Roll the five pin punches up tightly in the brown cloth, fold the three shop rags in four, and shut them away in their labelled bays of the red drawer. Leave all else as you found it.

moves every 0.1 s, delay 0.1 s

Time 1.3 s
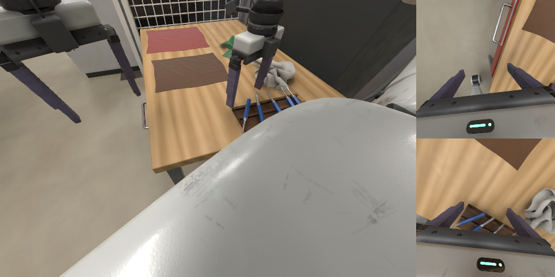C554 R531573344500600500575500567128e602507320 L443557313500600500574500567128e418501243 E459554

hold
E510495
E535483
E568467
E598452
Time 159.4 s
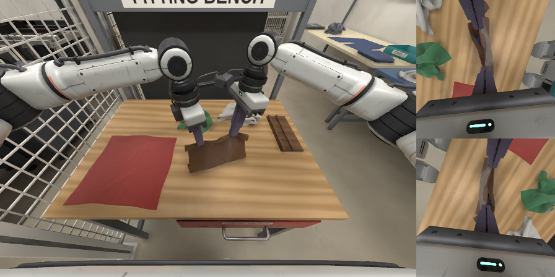C549 R524592336487599496466500594002e593542297 L495592325513599505534500406002e416532297 E500549

hold
hold
hold
R503500492 L503501492
R506501483 L506501483
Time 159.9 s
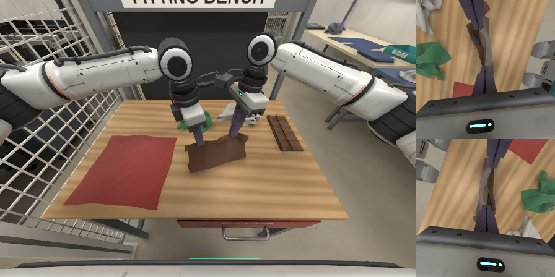C549 R524593335487599496466500594002e593542297 L495592325513599505534500406002e416532297 E500549

R508501480 L507501480
R508501480 L507501480
R507503479e514501492 L508503478
R508505477e515501491 L508505477
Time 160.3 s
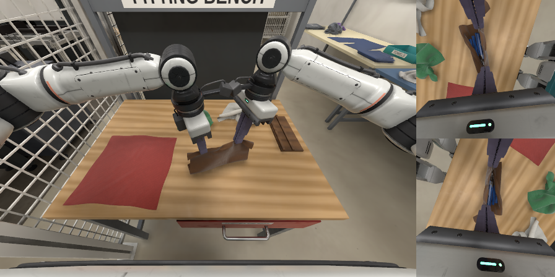C549 R528593327487599496466499594002e599543294 L498593316513599505535500406002e416533297 E500549

R509506476e516502490 L508506476
R509507476 L509507476
R508510476 L509511477
R508515476 L508515476
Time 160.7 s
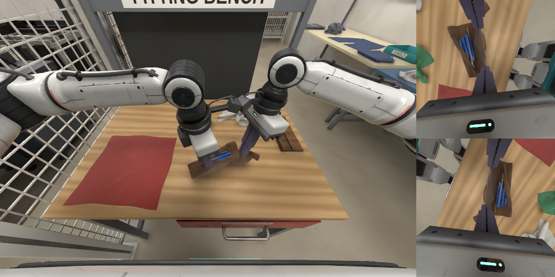C549 R532596316487599496466499594002e607544290 L502596305513599505535500406002e418534298 E500549

R509518476 L508517476
R509518477499500500500 L509518477e510505503
R507520480 L508521480
R506524483 L506523483
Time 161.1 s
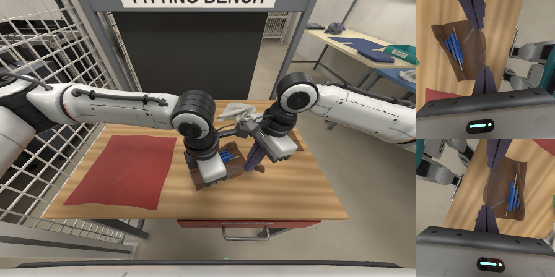C549 R535603306487599496466500594002e613547284 L506604295513599505535500406002e422536299 E500549

R505525484 L505524484
R506525485 L505525484
R504524489 L504524488
R503524492 L503524493
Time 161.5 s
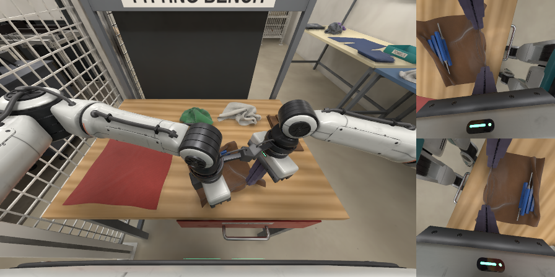C549 R538614299487599495466500594002e617552279 L509614288513599505534500406002e426542300 E500549

R502523494 L502524494
R502521495e503505494 L502521495
R502513497 L501513497
R501505499
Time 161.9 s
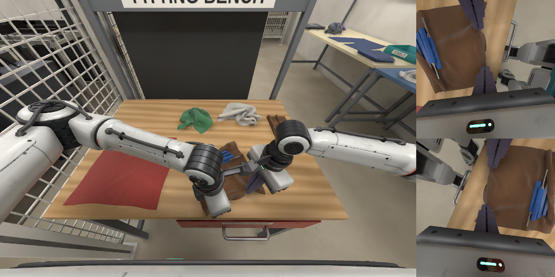C549 R539625297487599495465500594002e618557276 L510625286513599504534500406002e428549299 E500549

R500501500
hold
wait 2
R502501499 L499501497
R504502498500500500522 L498502495500500500522
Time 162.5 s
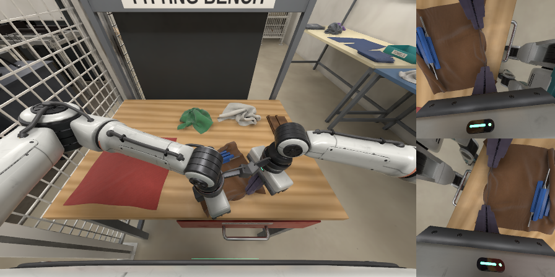C549 R539625296487599495466500594002e619557276 L510625286513599505534500406002e428549299 E500549

R504501498 L498502497
hold
hold
hold
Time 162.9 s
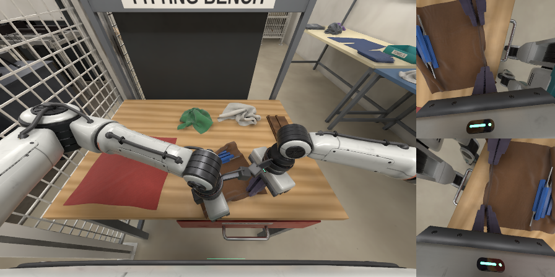C549 R540626296487599495465500594018e620557275 L509626285514599505534500406002e427550299 E500549

hold
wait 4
R500499500 L500499500
R499493501 L500493501
R499487503 L499486502
